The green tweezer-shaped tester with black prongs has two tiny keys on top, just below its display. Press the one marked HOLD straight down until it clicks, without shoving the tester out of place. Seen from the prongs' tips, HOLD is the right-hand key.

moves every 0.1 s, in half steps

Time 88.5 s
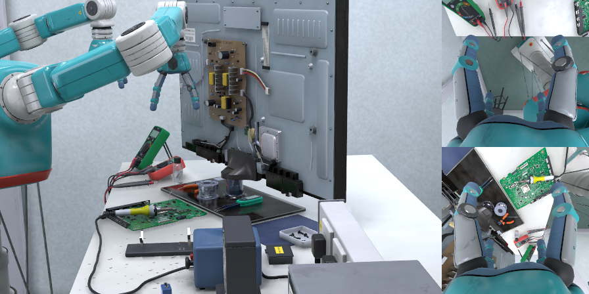C513 R472574701500600500427500569126t500427623i572500623m500572623r428500623e460534630 L416571777499600500574500432126t500573623i573500623m500427623r427500623e355535810

R500498498 L500498498
Rt500506503i497500501m500497501r503500501
Rt500526508i483500506m500483506r517500506
Rt500554507i465500509m500465509r535500509
Rt500574494i454500507m500454507r546500507
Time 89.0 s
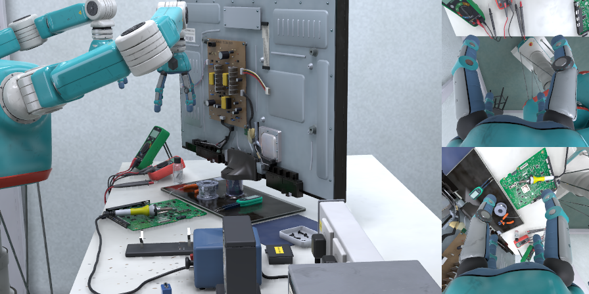C513 R472574701500600500427500569077t500463632i553500630m500553630r447500630e460534630 L416571777499600500573500432126t500573623i573500623m500427623r427500623e355535810

Rt500572480i458500502m500458502r542500502
Rt500546480
Ri491500499m500491499r509500499
Rt500505496i497500499m500499500r503500499
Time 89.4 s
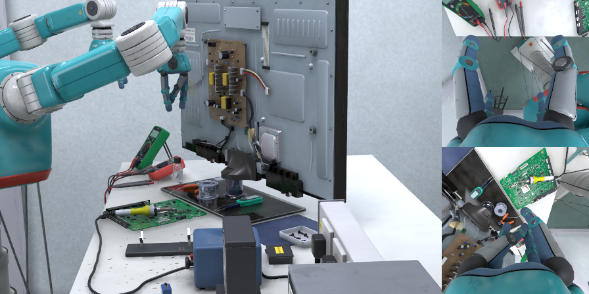C513 R472574701500600500427500569000t500518615i521500631m500524631r479500631e460534630 L416571777499600500573500432126t500573623i573500623m500427623r427500623e355535810

Rt500499500i495500493m500492493r505500493
Rt500491505i492500479m500491477r508500479
Rt500484508i498500465m500493464r502500465
Rt500484508i504500469m500497465r496500469
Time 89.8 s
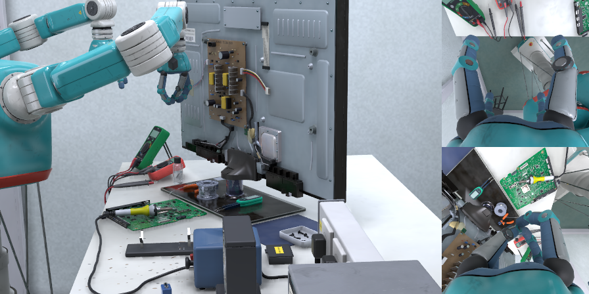C513 R472574701500600500427500569000t500510618i512500606m500520611r488500606e460534630 L416571777499600500573500432126t500573623i573500623m500427623r427500623e355535810

Rt500486507i508500480m500495474r492500480
Rt500495502m500501488
Rt500497501i504500496m500503496r496500496
Ri502500498r498500498
R508508500501494496500
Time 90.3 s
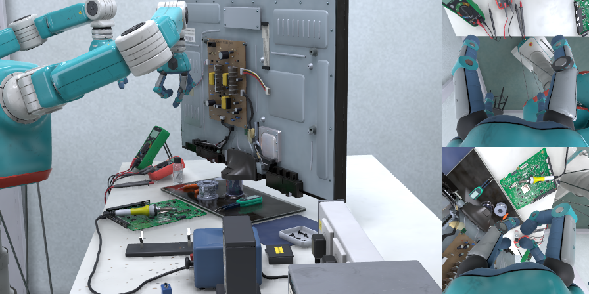C513 R472574701500600500427500569004t500500623i519500591m500518591r481500591e460534630 L416571777499600500573500432126t500573623i573500623m500427623r427500623e355535810

R522524499504482491500
R539544499505474486500
R551558500505470485500
R558566501506470482500
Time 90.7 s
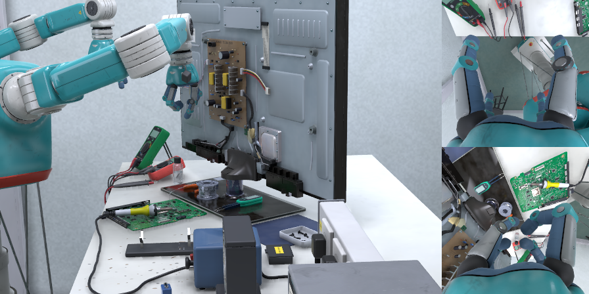C513 R480583701509600504417505555006t500500623i519500591m500519591r481500591e460536628 L416571777499600500573500432126t500573623i573500623m500427623r427500623e355535810

R558568501506470482500
R554570502506468482500 L498496499
R554570504506468482500
R553572506506468482500
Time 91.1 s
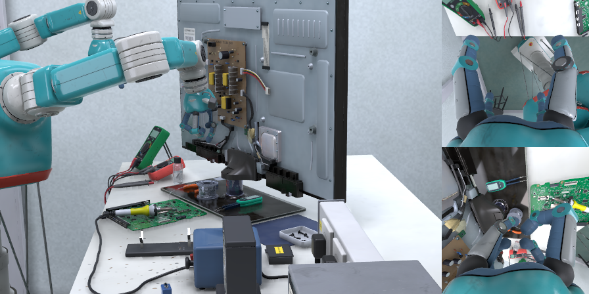C513 R493599702520597511407515534006t500500623i519500591m500519591r481500591e460539627 L416571777499600500573500432126t500573623i573500623m500427623r427500623e355535810

R551572507506468482500
R549574507506468482500
R547576509507470484500
R542572511507470484500
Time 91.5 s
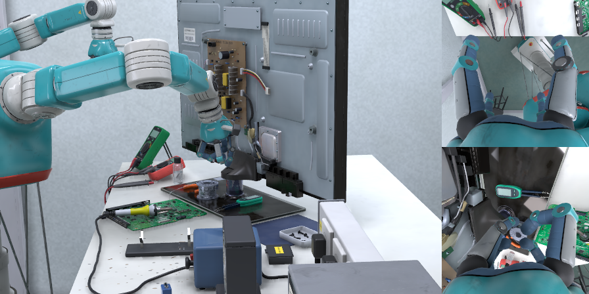C513 R504616704528594521404526512006t500500623i519500591m500519591r481500591e463543629 L416571777499600500573500432126t500573623i573500623m500427623r427500623e355535810

R533566511506468482500
R523550509505474485500
R514536505504482489500
R509520502503488493500
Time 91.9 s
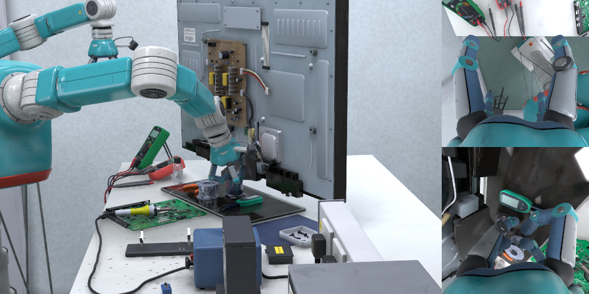C513 R510628706533590529407536495006t500500623i519500591m500519591r481500591e465547631 L416571777499600500573500432126t500573623i573500623m500427623r427500623e355535810

R502506501
R500498500
hold
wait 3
R500494498
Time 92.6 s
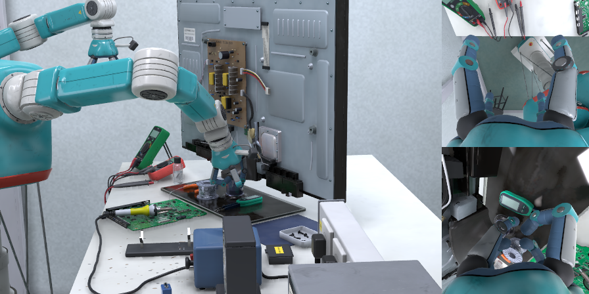C513 R510629706533589531407537493006t500500623i519500591m500519591r481500591e465548632 L416571777499600500573500432126t500573623i573500623m500427623r427500623e355535810

hold
R498494499
hold
hold
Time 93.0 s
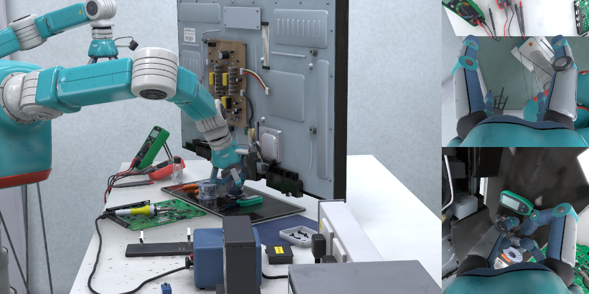C513 R510629706533589531407537493006t500500623i519500591m500519591r481500591e465548631 L416571777499600500573500432126t500573623i573500623m500427623r427500623e355535810

R500498498
R501502498
R503504495
R503504495
R505504495e501494504
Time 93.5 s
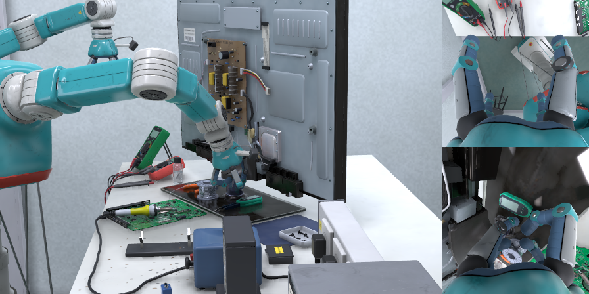C513 R511630706533589531407537493006t500500623i519500591m500519591r481500591e465548631 L416571777499600500573500432126t500573623i573500623m500427623r427500623e355535810

R503506497
R503504497
R503506495
R503506495
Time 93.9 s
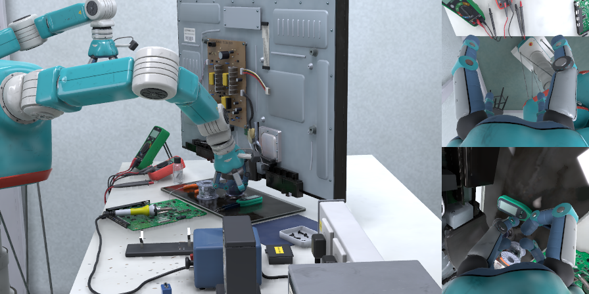C513 R512632705533589531407537493006t500500623i519500591m500519591r481500591e466548632 L416571777499600500573500432126t500573623i573500623m500427623r427500623e355535810

R501506498
R501506498
R501506498
R500508498
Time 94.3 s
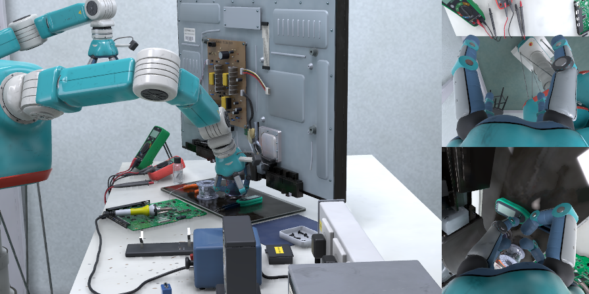C513 R513634705533589531407537493006t500500623i519500591m500519591r481500591e466548633 L416571777499600500573500432126t500573623i573500623m500427623r427500623e355535810

R498508500
R500506500
R500504498
R500504498
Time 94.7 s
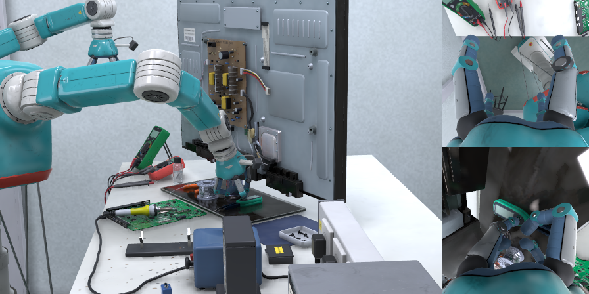C513 R513636705533589531407537493006t500500623i519500591m500519591r481500591e467549633 L416571777499600500573500432126t500573623i573500623m500427623r427500623e355535810

R498502499
R500502498
R500502498
R500504500
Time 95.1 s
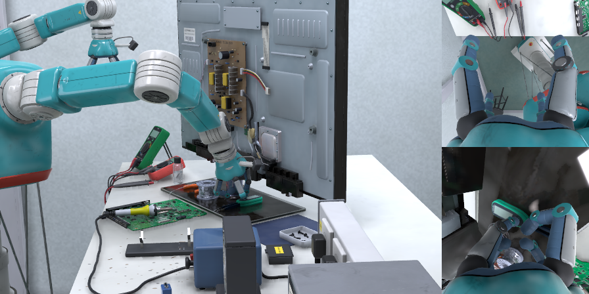C513 R513636705533589531407537493005t500500623i519500591m500519591r481500591e467550634 L416571777499600500573500432126t500573623i573500623m500427623r427500623e355535810

hold
R498498499
hold
hold
Rt500501500
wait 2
R500484498
R498470499
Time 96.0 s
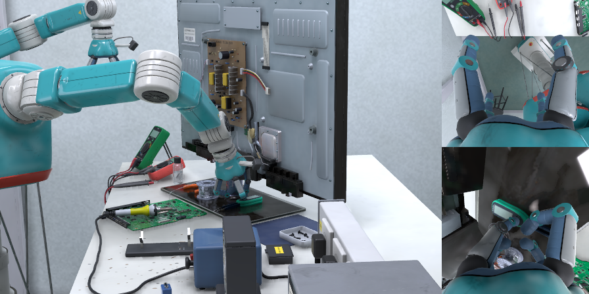C513 R513635704533589530407537493005t500500624i519500591m500519591r481500591e467549633 L416571777499600500573500432126t500573623i573500623m500427623r427500623e355535810

R491450496
R481438488
R465430475
R451430468
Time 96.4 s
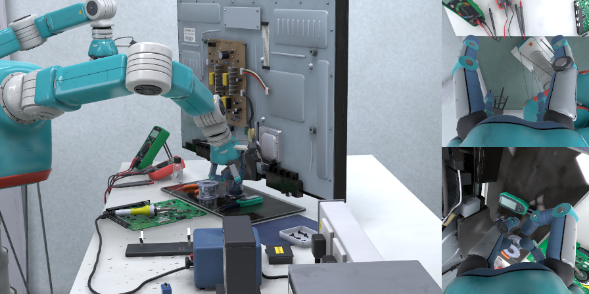C513 R509624702533589531407537493005t500501623i519500591m500519591r481500591e462544627 L416571777499600500573500432126t500573623i573500623m500427623r427500623e355535810

R440438463
R438446461
R447462467
R464476476500500500500t500499500
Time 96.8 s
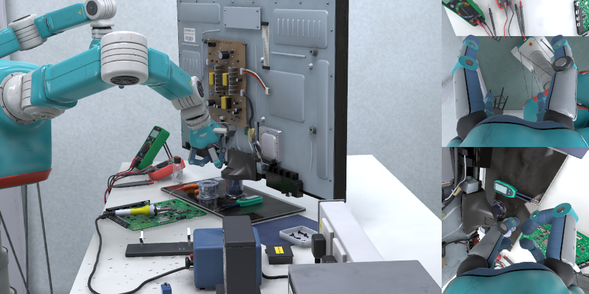C513 R496612694533589531407537493005t500501623i519500591m500519591r481500591e451538616 L416571777499600500573500432126t500573623i573500623m500427623r427500623e355535810

R481488488
R493494496
hold
hold
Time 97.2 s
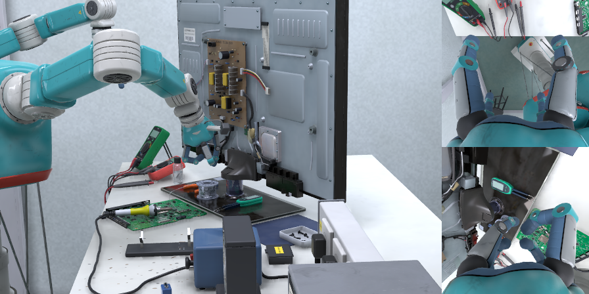C513 R494611693533589531407537493006t500500623i519500591m500519591r481500591e448537615 L416571777499600500573500432126t500573623i573500623m500427623r427500623e355535810

hold
hold
hold
hold
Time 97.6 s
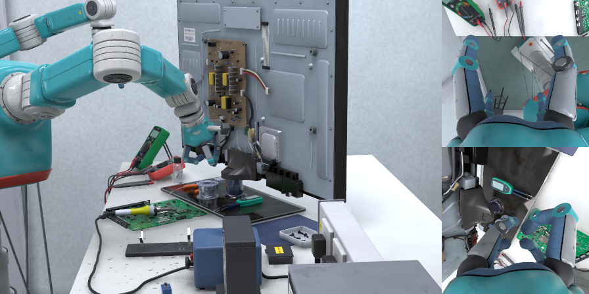C513 R494611693533589531407537493006t500500623i519500591m500519591r481500591e449537615 L416571777499600500573500432126t500573623i573500623m500427623r427500623e355535810

hold
hold
hold
hold
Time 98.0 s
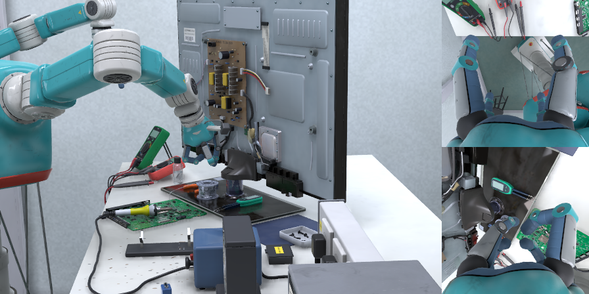C513 R494611693533589531407537493006t500500623i519500591m500519591r481500591e449537615 L416571777499600500573500432126t500573623i573500623m500427623r427500623e355535810

done
